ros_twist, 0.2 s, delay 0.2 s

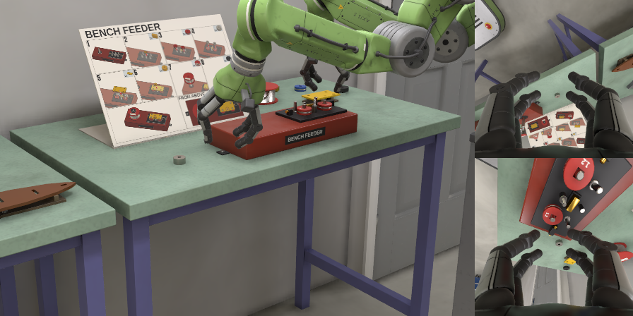R 477 -22 123, 17 -34 -93, 87 49 -1, 42, tips 18 -29 147, 18 29 147, -18 29 147, -18 -29 147. L 240 481 144, 40 3 -91, 42 88 22, 44, tips 18 30 147, 18 -30 147, -18 -30 147, -18 30 146. Base. Camera -848 1285 569, 75 -58 -33, -61 -79 0

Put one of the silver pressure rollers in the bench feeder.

right_twist: {linear: {x: 0.054, y: -0.062, z: 0.003}, angular: {x: 0.08, y: 0.10, z: 0.68}}
right_gripper: {position: 0.042}
right_thumb: {thumb_x: 0.000, thumb_y: 0.000, thumb_z: 0.000}
right_index: {index_x: 0.000, index_y: 0.000, index_z: 0.000}
right_middle: {middle_x: 0.000, middle_y: 0.000, middle_z: 0.000}
right_ring: {ring_x: 0.000, ring_y: 0.000, ring_z: 0.000}
left_twist: {linear: {x: 0.000, y: 0.000, z: 0.000}, angular: {x: 0.00, y: 0.00, z: 0.00}}
left_gripper: {position: 0.044}
left_thumb: {thumb_x: 0.000, thumb_y: 0.000, thumb_z: 0.000}
left_index: {index_x: 0.000, index_y: 0.000, index_z: 0.000}
left_middle: {middle_x: 0.000, middle_y: 0.000, middle_z: 0.000}
left_ring: {ring_x: 0.000, ring_y: 0.000, ring_z: 0.000}
cmd_vel: {linear: {x: 0.000, y: 0.000}, angular: {z: 0.00}}
